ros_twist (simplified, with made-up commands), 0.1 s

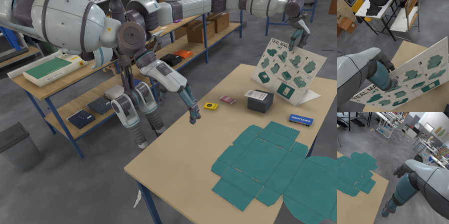R 638 -273 1258, 0 0 -100, 100 0 0, 119, tips 21 -14 152, 30 130 154, 6 130 155. L 675 753 1055, -17 -30 -94, -47 -81 34, 25, tips 21 -36 153, 30 -81 154, 6 -81 154. Base. Camera 1049 -662 1673, -61 52 -60, 73 67 -17

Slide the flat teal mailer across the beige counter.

right_twist: {linear: {x: 0.000, y: 0.000, z: 0.000}, angular: {x: 0.00, y: 0.00, z: 0.00}}
right_gripper: {position: 0.119}
right_thumb: {thumb_x: 0.000, thumb_y: 0.000, thumb_z: 0.000}
right_index: {index_x: 0.000, index_y: 0.000, index_z: 0.000}
right_middle: {middle_x: 0.000, middle_y: 0.000, middle_z: 0.000}
left_twist: {linear: {x: 0.010, y: 0.028, z: 0.130}, angular: {x: 0.00, y: 0.00, z: 0.00}}
left_gripper: {position: 0.029}
left_thumb: {thumb_x: -0.001, thumb_y: 0.032, thumb_z: -0.001}
left_index: {index_x: 0.000, index_y: -0.032, index_z: 0.000}
left_middle: {middle_x: 0.000, middle_y: -0.027, middle_z: -0.001}
cmd_vel: {linear: {x: 0.000, y: 0.000}, angular: {z: 0.00}}
